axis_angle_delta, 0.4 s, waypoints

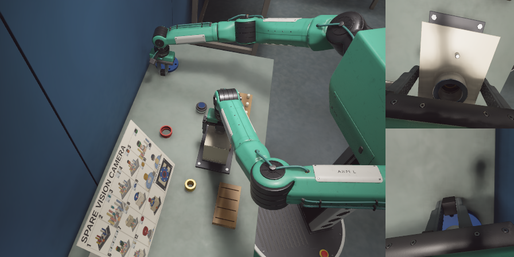R 608 -677 20, 1 1 -100, 91 -41 0, 23. L 453 -217 118, 0 0 -100, -91 42 -1, 110. Base. Camera 724 383 1115, -14 -54 -83, -98 21 3

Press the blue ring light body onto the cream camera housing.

right position: -0.5 0.9 1.5; rotation: -0.05 -0.01 1.00 4.3; gripper: 0.0
left position: 0.1 0.0 2.0; rotation: 0.26 0.17 0.95 0.5; gripper: 11.0
base: 0.0 0.0 0.0
